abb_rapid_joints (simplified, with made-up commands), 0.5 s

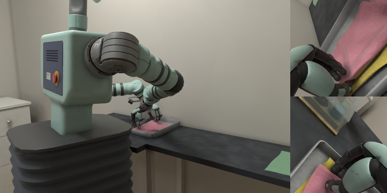R joints 76 1 -84 60 111 -49 -28, 385 199 30, 0 0 -100, -22 97 0, 13, tips 12 26 104, 18 51 105, 3 52 105. L joints 32 43 -26 82 92 -70 -39, 533 247 30, 20 6 -98, -33 94 -1, 15, tips 13 -26 104, 18 -54 106, 3 -53 105. Torso joints 284. Base. Camera -328 -924 429, 55 81 -18, 82 -57 -2
T_ROB_R: MoveAbsJ [76.0,1.3,-84.3,59.6,110.5,-49.4,-28.2], v10, fine, tool0;
T_ROB_R: g_MoveTo 13.4;
T_ROB_R: Set_thumb [12.3,25.9,104.2];
T_ROB_R: Set_index [17.6,51.3,104.8];
T_ROB_R: Set_middle [3.4,52.5,104.7];
T_ROB_L: MoveAbsJ [32.2,42.8,-25.6,82.3,92.3,-69.9,-39.2], v10, fine, tool0;
T_ROB_L: g_MoveTo 15.2;
T_ROB_L: Set_thumb [12.7,-25.9,104.2];
T_ROB_L: Set_index [17.9,-54.0,105.6];
T_ROB_L: Set_middle [3.3,-53.3,104.6];
Set_torso [284.5];
Set_base [0.0,0.0,0.0];

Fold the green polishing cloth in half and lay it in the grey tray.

T_ROB_R: MoveAbsJ [76.1,0.9,-84.2,59.2,110.5,-49.4,-28.1], v10, fine, tool0;
T_ROB_R: g_MoveTo 15.6;
T_ROB_R: Set_thumb [12.6,25.6,104.3];
T_ROB_R: Set_index [18.0,54.4,105.2];
T_ROB_R: Set_middle [3.3,53.3,104.6];
T_ROB_L: MoveAbsJ [32.2,43.0,-25.5,82.2,92.6,-70.0,-39.5], v10, fine, tool0;
T_ROB_L: g_MoveTo 14.6;
T_ROB_L: Set_thumb [12.7,-26.1,104.2];
T_ROB_L: Set_index [17.9,-53.1,105.3];
T_ROB_L: Set_middle [3.3,-53.5,105.6];
Set_base [0.0,0.1,0.0];
